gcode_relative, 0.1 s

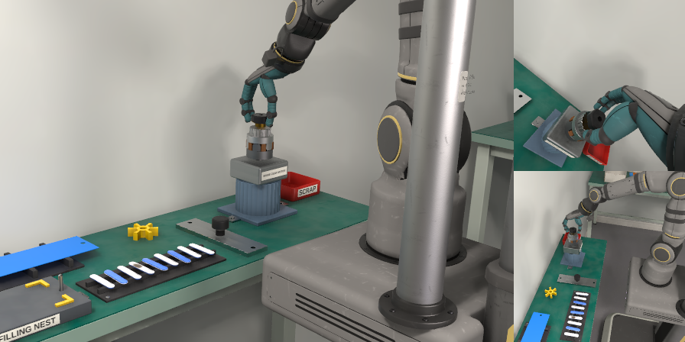R 467 -79 985, -2 0 -100, 100 -6 -2, 39, tips 12 13 104, 20 65 105, 5 65 105. Base. Camera -483 821 1264, 70 -66 -28, -68 -73 3

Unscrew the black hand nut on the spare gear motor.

G91 G1 X0.6 Y0.1 Z-0.1 A-0.3 B0.3 C-6.6 S38.9
